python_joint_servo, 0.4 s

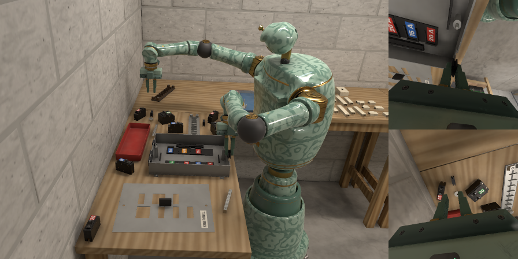R joints 112 44 -108 55 -110 106 -100, 606 -415 1014, 1 1 -100, -97 24 -1, 24. L joints 99 30 -97 131 134 -133 48, 345 154 951, 7 34 -94, -98 21 1, 11. Torso joints 299. Base. Camera 759 1235 1661, -21 -86 -47, -98 21 4
right.servo_j([1.953, 0.761, -1.890, 0.960, -1.925, 1.851, -1.748])
right.gripper.move(0.024)
left.servo_j([1.724, 0.516, -1.689, 2.288, 2.345, -2.315, 0.841])
left.gripper.move(0.011)
torso.move(0.299)
base.move(0.000, 0.000, 0.000)

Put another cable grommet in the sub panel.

left.servo_j([1.715, 0.504, -1.694, 2.287, 2.333, -2.312, 0.846])
left.gripper.move(0.000)
